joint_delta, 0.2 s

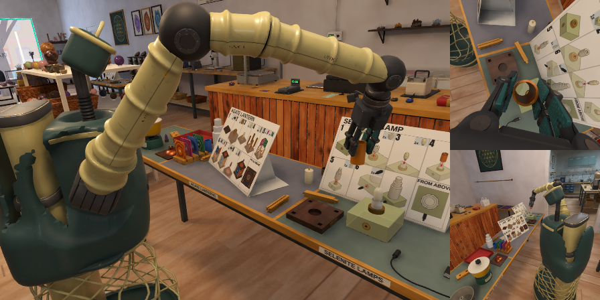R joints 149 21 1 78 3 -71 86, 826 -367 267, 5 37 -93, 99 -12 1, 39. Torso joints 462. Base. Camera 253 -1075 593, 22 91 -35, 96 -26 -7

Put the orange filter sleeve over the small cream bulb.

R446519559426439382311492 B500500500
